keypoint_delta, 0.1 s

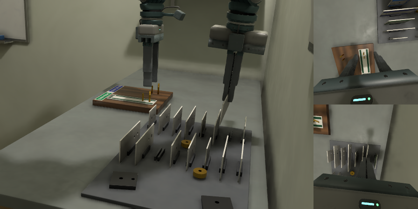R 192 227 824, -3 100 7, 95 5 -32, 1. L -4 245 1018, 3 100 -4, -22 -3 -97, 63. Base. Camera 338, 2 30 95, 100 -6 0

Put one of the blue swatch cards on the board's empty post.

R468483488484489546473494545 L492455487538480460517506460 B500500500
